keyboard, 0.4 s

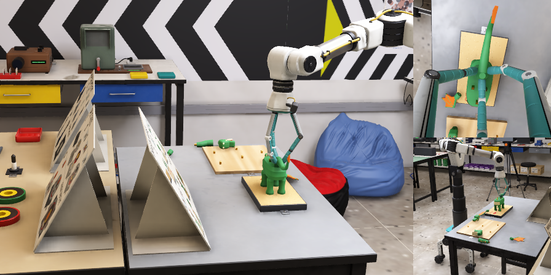R 228 578 1697, -1 100 -8, -98 1 20, 15, tips 0 -15 199, 14 8 199, -9 5 197. Base. Camera 709, 1 29 96, 100 -3 0

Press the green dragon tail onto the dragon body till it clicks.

> z15 thumb 0 -11 1 index 11 6 2 middle -12 8 2
